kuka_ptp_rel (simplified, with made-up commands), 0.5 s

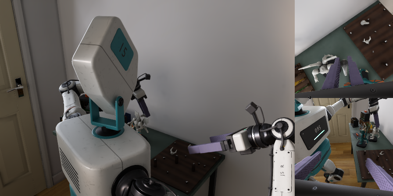R joints 67 58 -30 103 -37 96 -34, 335 -161 1072, -28 83 -48, 96 22 -18, 128. L joints 127 77 -108 109 -85 85 23, 472 385 941, 37 -5 -93, -16 -99 -1, 21. Torso joints 226. Camera -231 -671 1533, 52 77 -37, 83 -56 -1

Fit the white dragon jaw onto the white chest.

R: PTP_REL {A1 0.01, A2 0.02, A3 0.02, A4 0.06, A5 0.01, A6 -0.03, A7 0.03}
L: PTP_REL {A1 -4.11, A2 5.81, A3 -0.29, A4 -6.57, A5 -5.80, A6 -0.86, A7 -2.99}
L: GRIP(0.0)
